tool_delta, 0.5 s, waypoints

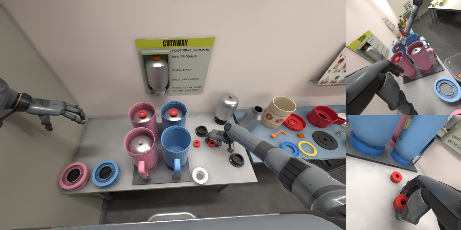R 247 843 424, -1 100 0, -80 0 60, 38, tips 17 19 123, 26 74 125, 6 74 124, -13 40 64. L -428 491 332, 0 100 1, -93 0 -37, 96, tips 17 13 122, 29 -106 123, 6 -107 125, -18 -107 121. Base. Camera 869, 0 79 61, 100 0 0

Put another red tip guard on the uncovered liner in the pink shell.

R501500404500499490485t501515498i499492499m500493499r500500495 L500500500t500500500i500500500m500500500r500500500 B500500500
